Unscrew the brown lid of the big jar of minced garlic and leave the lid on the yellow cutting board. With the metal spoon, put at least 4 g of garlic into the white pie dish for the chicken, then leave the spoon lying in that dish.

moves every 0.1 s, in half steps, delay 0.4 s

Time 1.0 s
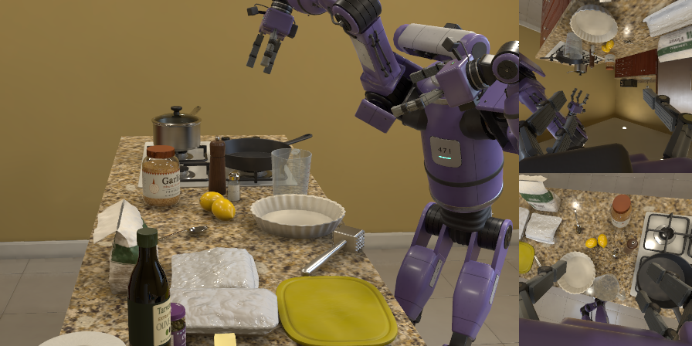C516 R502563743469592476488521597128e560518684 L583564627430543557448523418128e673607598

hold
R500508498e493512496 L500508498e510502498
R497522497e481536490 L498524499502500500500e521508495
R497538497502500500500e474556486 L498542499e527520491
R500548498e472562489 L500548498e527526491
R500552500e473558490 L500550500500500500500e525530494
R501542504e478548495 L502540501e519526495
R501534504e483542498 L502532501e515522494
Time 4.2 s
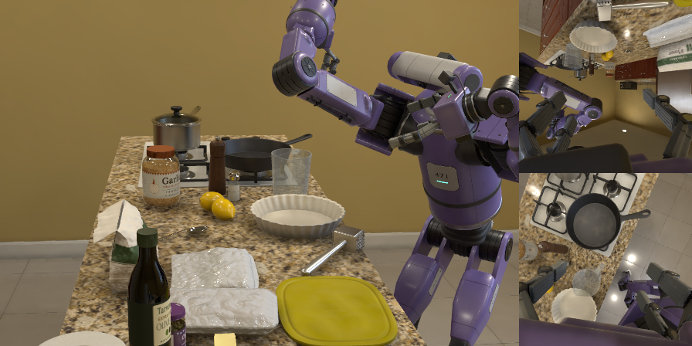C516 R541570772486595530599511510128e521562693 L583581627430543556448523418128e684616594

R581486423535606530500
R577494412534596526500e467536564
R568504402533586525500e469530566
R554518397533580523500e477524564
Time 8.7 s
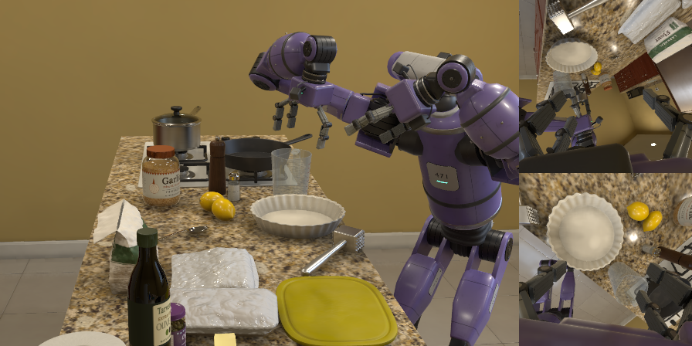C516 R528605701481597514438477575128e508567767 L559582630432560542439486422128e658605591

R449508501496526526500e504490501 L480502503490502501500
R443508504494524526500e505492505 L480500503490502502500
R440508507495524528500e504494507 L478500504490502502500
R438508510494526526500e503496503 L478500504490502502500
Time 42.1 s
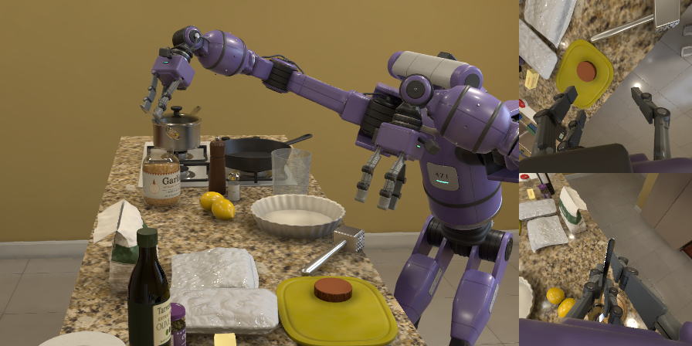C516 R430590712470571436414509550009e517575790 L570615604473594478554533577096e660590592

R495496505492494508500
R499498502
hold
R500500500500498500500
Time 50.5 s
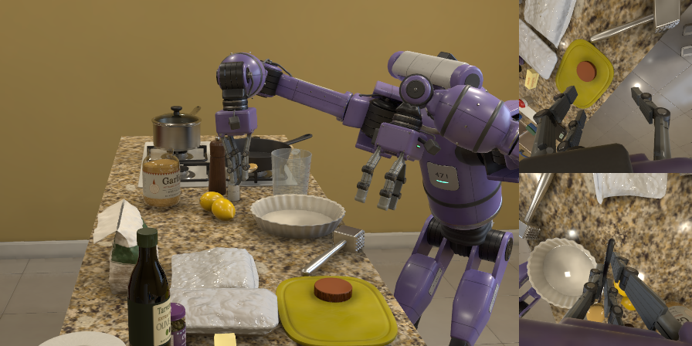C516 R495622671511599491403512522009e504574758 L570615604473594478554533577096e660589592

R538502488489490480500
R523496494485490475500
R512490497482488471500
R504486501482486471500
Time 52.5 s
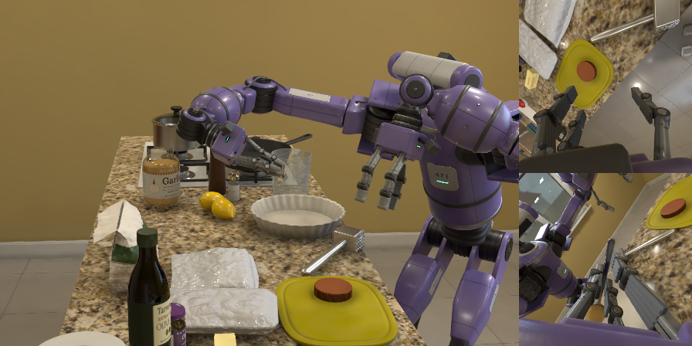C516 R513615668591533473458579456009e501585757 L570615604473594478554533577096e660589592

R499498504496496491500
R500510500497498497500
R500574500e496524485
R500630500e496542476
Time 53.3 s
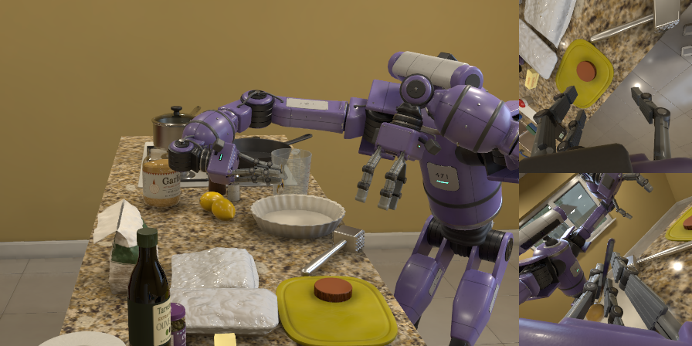C516 R512624669597510480480579442009e499594749 L570615604473594478554533577096e660589592

hold
hold
hold
hold
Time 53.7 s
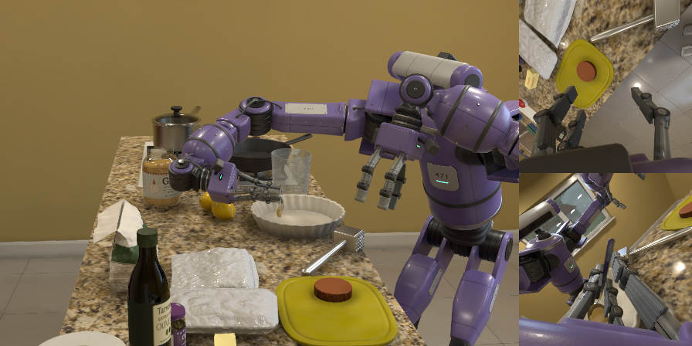C516 R512632669597510480480579442009e499599747 L570615604473594478554533577096e660589592

hold
hold
hold
hold
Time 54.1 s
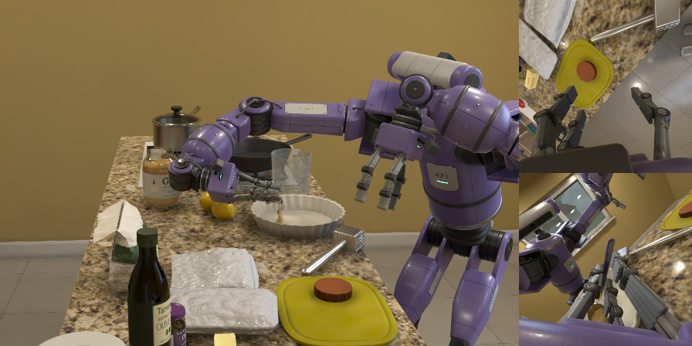C516 R512632669597510480480579442009e499599747 L570615604473594478554533577096e660589592

hold
hold
hold
hold
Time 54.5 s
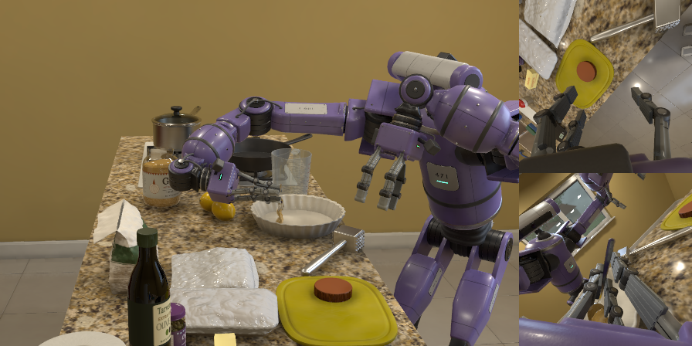C516 R512632669597510480480579442009e499599747 L570615604473594478554533577096e660589592

hold
hold
hold
hold
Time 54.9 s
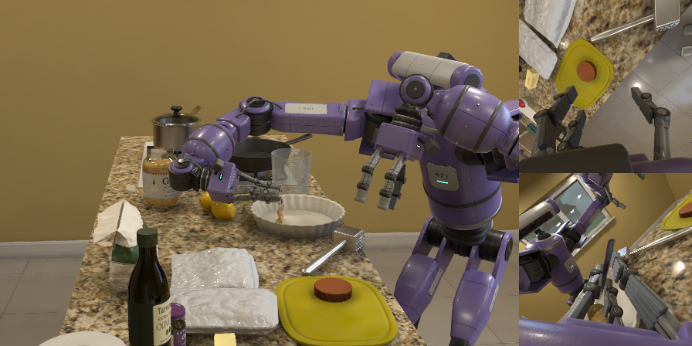C516 R512632669597510480480579442009e499599747 L570615604473594478554533577096e660589592

hold
R500452500
R500402500
R500382500
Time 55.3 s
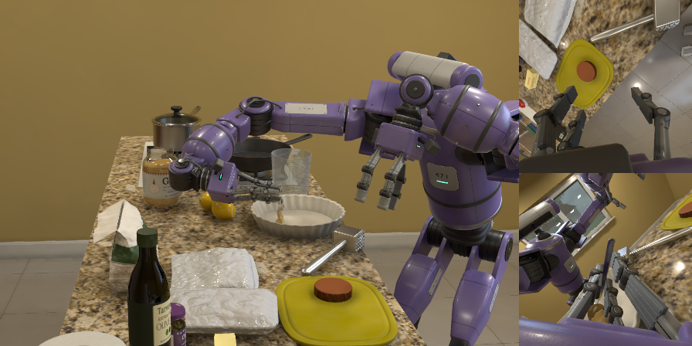C516 R512632669597510480480579442009e499599747 L570615604473594478554533577096e660589592

R502392501
R500436500
R498496500
R498596499e497528486
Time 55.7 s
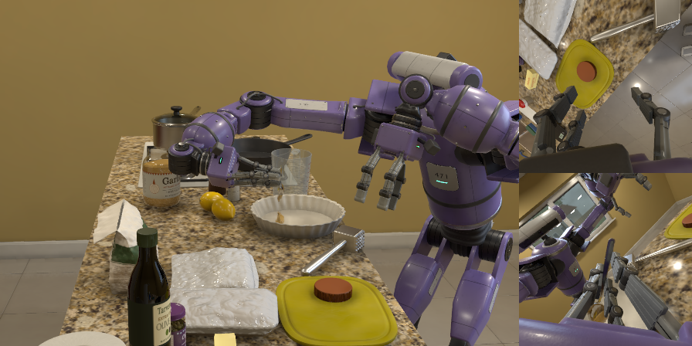C516 R512618669597510480479579442009e499595749 L570615604473594478554533577096e660589592

R500670498e493560471
R500628500e497548480
R500544500
hold
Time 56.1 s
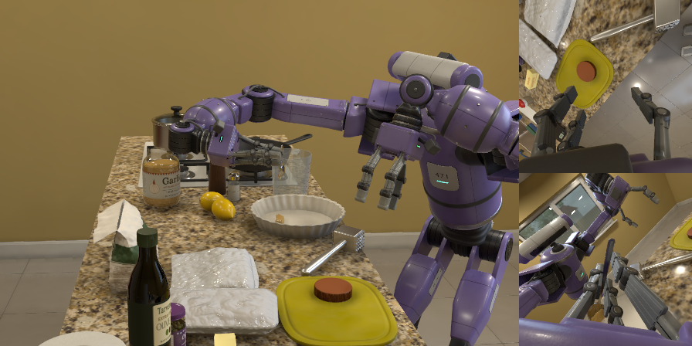C516 R512615669597510480479579442009e499593750 L570615604473594478554533577096e660589592

hold
hold
hold
hold
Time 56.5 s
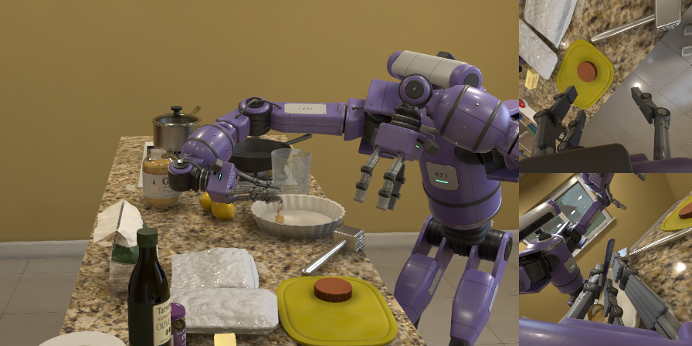C516 R512632669597509480480579442009e499599747 L569615604473594478554533577096e660589592

hold
hold
R500500500
hold
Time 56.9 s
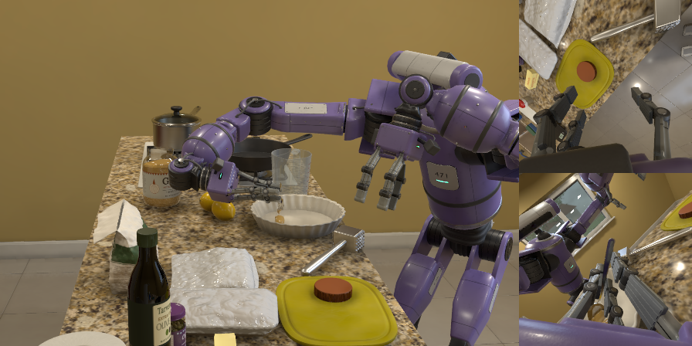C516 R512632669597510480480579442009e499599747 L569615604473594478554533577096e660589592

hold
hold
hold
R502500501503500503500
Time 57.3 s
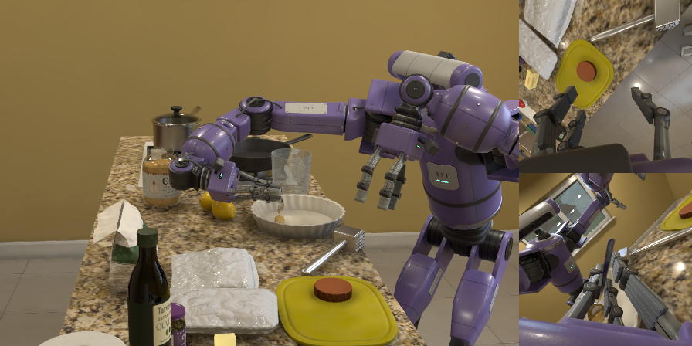C516 R512631669597510480480579442009e499599747 L569615604473594478554533577096e660589592

R504500501504502509500
R511500501504504517500
R515502502508504525500
R516504504510506530500
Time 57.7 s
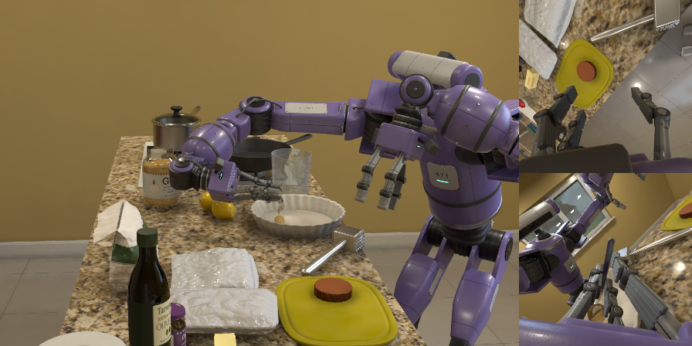C516 R512632669597510480480579442009e499599747 L570615604473594478554533577096e660589592

R516506504510506532500
R517506504511506534500
R517508504511506534500
R516508504513506534500
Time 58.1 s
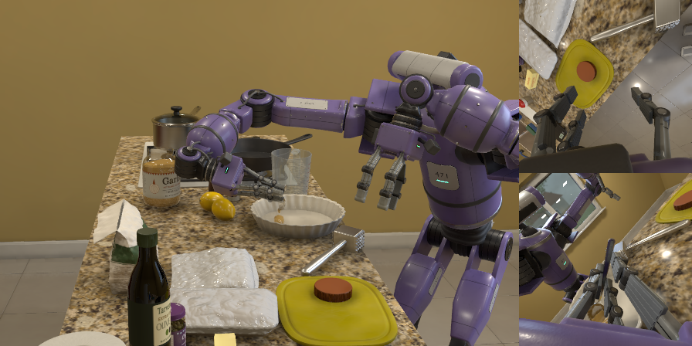C516 R515632670594526478466578447009e499594751 L570615604473594478554533577096e660589592

R516508504513508534500
R516510504511508534500
R514510505511506534500
R512510505511506534500
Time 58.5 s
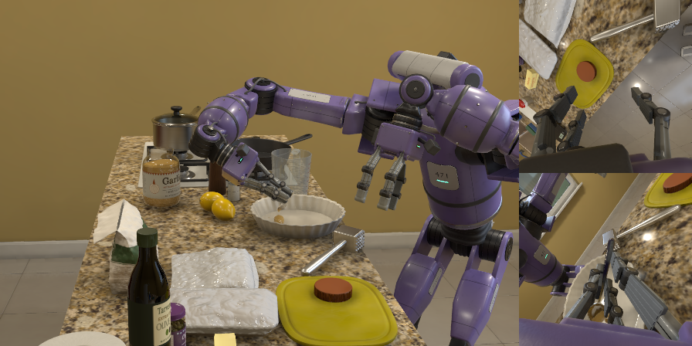C516 R519634671583551477444570456009e502586759 L570615604473594478554533577096e660589592

R512512505510506532500
R512514505512506532500
R512512505513506534500
R509512504511506534500
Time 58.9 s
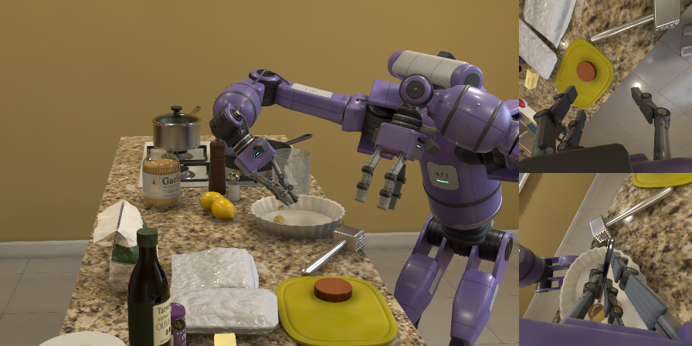C516 R523636672562576479423554466009e504580766 L570615604473594478554533577096e660589592

R509514504511506534500
R510516508513506534500
R509516510513506534500
R510522514512506532500
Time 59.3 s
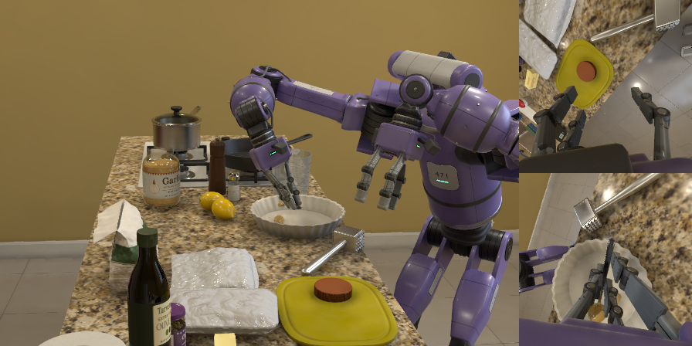C516 R525639673542589484411537474009e505579767 L570615604473594478554533577096e660589592

R511526518510506530500e497494482
R512528522509506529500
R514526521508504525500
R511522518507502519500
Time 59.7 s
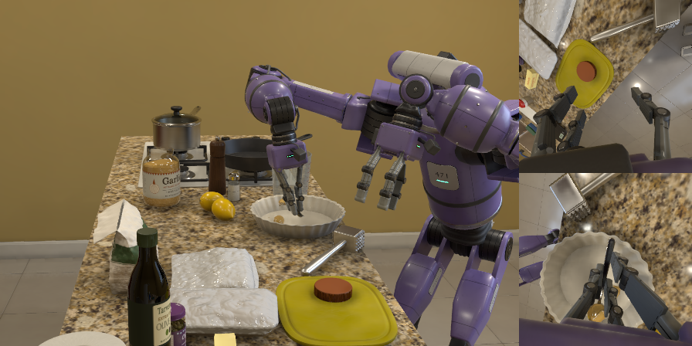C516 R527643675516598491403514481009e504578764 L570615604473594478554533577096e660589592

R507516513505502513500
R504508507
R501502504502500501500
R500500502
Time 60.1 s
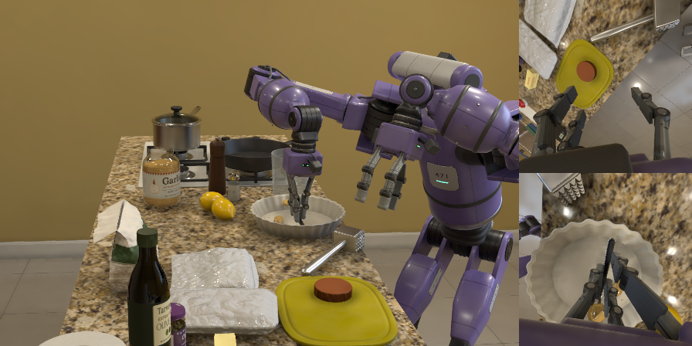C516 R530649679495600497401495485009e504577760 L570615604473594478554533577096e660589592

hold
hold
hold
hold
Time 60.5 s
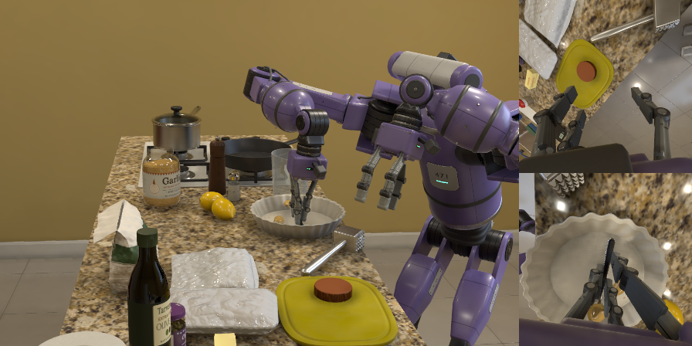C516 R530650680491600499402491485009e503578758 L570615604473594478554533577096e660589592

hold
hold
R500504500
R500508500
